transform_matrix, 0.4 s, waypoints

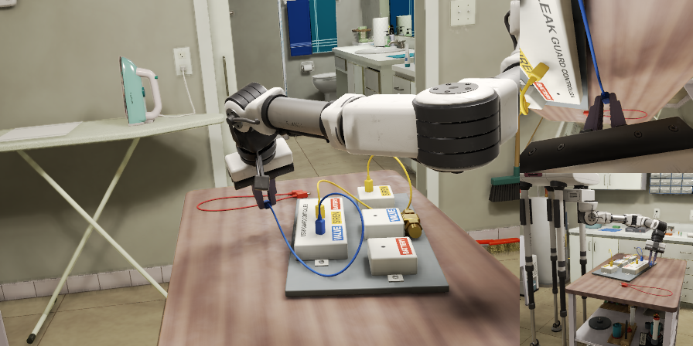R 704 -149 78, -8 -48 -87, 97 15 -17, 12. Base. Camera 762 861 420, -5 -96 -27, -99 8 -9
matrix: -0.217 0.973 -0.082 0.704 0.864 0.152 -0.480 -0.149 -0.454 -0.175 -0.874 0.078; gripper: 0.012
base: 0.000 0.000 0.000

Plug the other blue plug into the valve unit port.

matrix: -0.194 0.975 -0.106 0.689 0.977 0.182 -0.108 -0.147 -0.086 -0.125 -0.988 0.178; gripper: 0.000
